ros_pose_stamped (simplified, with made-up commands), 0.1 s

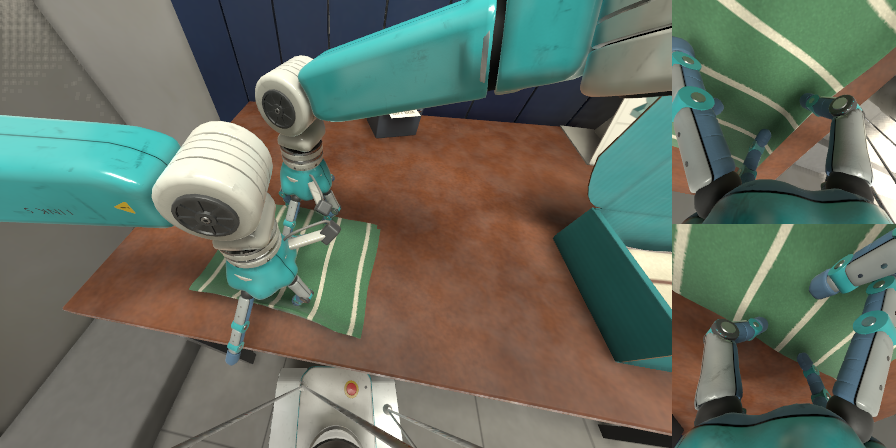R 435 50 22, 1 0 -100, 40 92 1, 50, tips 0 -32 123, 96 0 109, 0 32 123, -96 0 108. L 280 89 22, -1 1 -100, -39 -92 0, 50, tips 0 32 123, 96 0 108, 0 -32 123, -97 0 108. Base. Head 0 52. Camera 151 0 352, 61 0 -79, 0 -100 0
right_pose: {position: {x: 0.4348, y: 0.0496, z: 0.0217}, orientation: {x: 0.204, y: 0.979, z: 0.002, w: 0.005}}
right_gripper: {position: 0.0503}
right_thumb: {thumb_x: 0.0000, thumb_y: -0.0319, thumb_z: 0.1232}
right_index: {index_x: 0.0961, index_y: 0.0000, index_z: 0.1086}
right_middle: {middle_x: 0.0000, middle_y: 0.0318, middle_z: 0.1230}
right_ring: {ring_x: -0.0962, ring_y: 0.0000, ring_z: 0.1084}
left_pose: {position: {x: 0.2796, y: 0.0889, z: 0.0222}, orientation: {x: -0.980, y: 0.200, z: 0.006, w: 0.002}}
left_gripper: {position: 0.0503}
left_thumb: {thumb_x: 0.0000, thumb_y: 0.0318, thumb_z: 0.1230}
left_index: {index_x: 0.0962, index_y: 0.0000, index_z: 0.1085}
left_middle: {middle_x: 0.0000, middle_y: -0.0318, middle_z: 0.1229}
left_ring: {ring_x: -0.0966, ring_y: 0.0000, ring_z: 0.1082}
base: {forward: 0.0000, left: 0.0000, turn_left: 0.000}
head: {pan: 0.001, tilt: 0.908}

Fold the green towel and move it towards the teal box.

right_pose: {position: {x: 0.4323, y: 0.0472, z: 0.0184}, orientation: {x: 0.204, y: 0.979, z: 0.002, w: 0.005}}
right_gripper: {position: 0.0505}
right_thumb: {thumb_x: 0.0000, thumb_y: -0.0329, thumb_z: 0.1232}
right_index: {index_x: 0.0967, index_y: 0.0000, index_z: 0.1087}
right_middle: {middle_x: 0.0000, middle_y: 0.0318, middle_z: 0.1229}
right_ring: {ring_x: -0.0958, ring_y: 0.0000, ring_z: 0.1089}
left_pose: {position: {x: 0.2792, y: 0.0884, z: 0.0197}, orientation: {x: -0.980, y: 0.200, z: 0.006, w: 0.002}}
left_gripper: {position: 0.0504}
left_thumb: {thumb_x: 0.0000, thumb_y: 0.0317, thumb_z: 0.1229}
left_index: {index_x: 0.0959, index_y: 0.0000, index_z: 0.1089}
left_middle: {middle_x: 0.0000, middle_y: -0.0320, middle_z: 0.1229}
left_ring: {ring_x: -0.0967, ring_y: 0.0000, ring_z: 0.1085}
